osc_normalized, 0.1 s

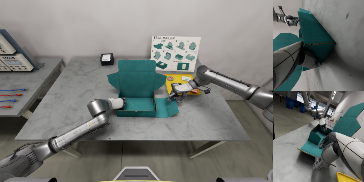R 554 -256 66, -24 24 -94, 3 97 24, 20, tips 16 28 120, 17 81 123, 7 47 80, -11 43 71. L 576 132 27, 68 18 -71, -16 98 10, 4, tips 19 -51 134, 24 -71 134, 7 -72 135, -11 -73 131. Base. Head 0 49. Camera 130 -2 670, 65 0 -76, 0 -100 0

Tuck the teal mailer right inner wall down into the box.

[-0.001, 0.027, 0.058, 0.023, 0.004, -0.004, 0.81, 0.000, 0.000, 0.000, 0.000, 0.000, 0.000, 0.000, 0.000, 0.000, 0.000, 0.000, 0.000, 0.001, 0.002, -0.001, 0.000, 0.000, 0.000, 1.00, 0.000, 0.000, 0.000, 0.000, 0.000, 0.000, 0.000, 0.000, 0.000, 0.000, 0.000, 0.000, 0.000, 0.000, 0.000, 0.000, 0.000]
